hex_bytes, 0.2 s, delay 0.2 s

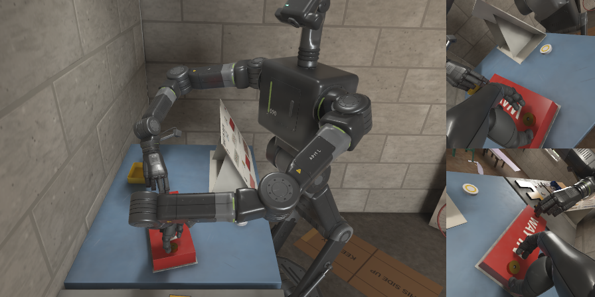R -197 673 901, 0 100 0, 37 0 -93, 43, tips 15 18 124, 24 76 125, 6 76 125, -10 40 66, -22 39 60. L -126 671 662, 0 100 0, -23 0 -97, 44, tips 15 -17 124, 24 -76 125, 6 -76 125, -10 -40 66, -22 -39 60. Base. Camera 750, 1 49 87, 100 -3 0

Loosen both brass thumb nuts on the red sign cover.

8017FF8098008008008BA800800800800800800800800800800800800800800800800800800800800800897800800800800800800800800800800800800800800800800800800
